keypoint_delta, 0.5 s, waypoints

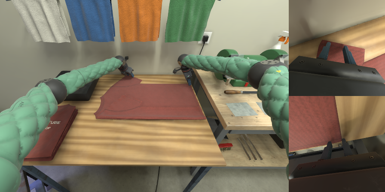R 358 624 863, 38 93 0, -1 0 100, 32. L -121 624 970, 29 84 46, 85 0 -53, 41. Base. Head 0 41. Camera 1432, 0 67 75, 100 0 0

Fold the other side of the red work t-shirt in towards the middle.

R503512497501499501501499501 L504510508500500500500500499 B500500500 E501500
